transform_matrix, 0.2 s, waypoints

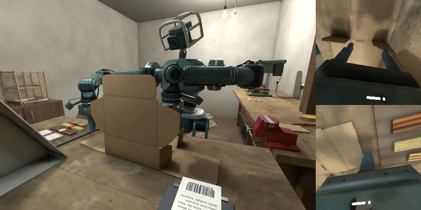R 531 -270 31, -1 -1 -100, -2 -100 1, 0. L 540 130 81, 4 0 -100, 100 -8 4, 85. Base. Camera 971 302 298, -87 -44 -23, -45 89 -1
right matrix: 1.000 -0.024 -0.010 0.531 -0.024 -1.000 -0.009 -0.270 -0.010 0.009 -1.000 0.031; gripper: 0.000
left matrix: 0.076 0.996 0.042 0.540 0.997 -0.076 0.000 0.130 0.003 0.041 -0.999 0.081; gripper: 0.085
base: 0.000 0.000 0.000

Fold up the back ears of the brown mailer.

right matrix: 1.000 -0.020 -0.010 0.514 -0.020 -1.000 -0.009 -0.265 -0.010 0.009 -1.000 0.043
left matrix: 0.074 0.997 -0.008 0.537 0.997 -0.074 0.005 0.132 0.004 -0.008 -1.000 0.072; gripper: 0.084
